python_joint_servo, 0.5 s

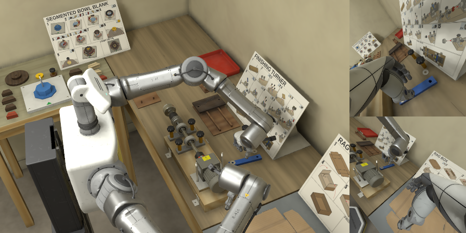R joints 55 91 -45 119 -80 62 -159, 477 -264 247, -22 12 -97, 89 43 -14, 89, tips 10 -2 134, 25 104 136, 6 104 135, -12 104 131. L joints 98 21 -115 64 -83 90 -32, 644 89 58, 0 3 -100, 0 -100 -3, 27, tips 15 -29 134, 26 -72 135, 7 -73 135, -11 -43 72. Torso joints 711. Base. Camera 127 -1173 1492, 14 73 -66, 96 -26 -9
right.servo_j([0.958, 1.581, -0.789, 2.071, -1.390, 1.076, -2.768])
right.gripper.move(0.089)
right.move_thumb(0.010, -0.002, 0.134)
right.move_index(0.025, 0.104, 0.136)
right.move_middle(0.006, 0.104, 0.135)
right.move_ring(-0.012, 0.104, 0.131)
left.servo_j([1.715, 0.359, -2.000, 1.113, -1.452, 1.574, -0.565])
left.gripper.move(0.027)
left.move_thumb(0.015, -0.029, 0.134)
left.move_index(0.026, -0.072, 0.135)
left.move_middle(0.007, -0.073, 0.135)
left.move_ring(-0.011, -0.043, 0.072)
torso.move(0.711)
base.move(0.000, 0.000, 0.000)

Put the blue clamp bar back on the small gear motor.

right.move_middle(0.006, 0.105, 0.135)
right.move_ring(-0.012, 0.105, 0.131)
left.servo_j([1.708, 0.355, -2.002, 1.110, -1.458, 1.568, -0.565])
left.gripper.move(0.037)
left.move_thumb(0.014, -0.023, 0.134)
left.move_index(0.026, -0.077, 0.135)
left.move_middle(0.007, -0.077, 0.135)
left.move_ring(-0.011, -0.043, 0.071)
